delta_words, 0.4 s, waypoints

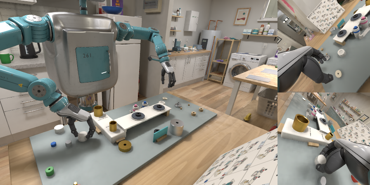R -203 394 489, 2 100 0, 100 -2 1, 31, tips 15 23 124, 24 69 126, 6 69 126. L 192 314 908, 1 100 -2, -51 2 86, 52, tips 15 -13 124, 24 -80 125, 6 -80 126. Base. Camera 436, 2 39 92, 100 -5 0

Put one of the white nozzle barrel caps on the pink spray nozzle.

R right 20 up 40 away 20 ccw 10 close 15t501508498i499497499m500495499 L right 0 cw 1 open 1t500500500i500500500m500500500 B500500500
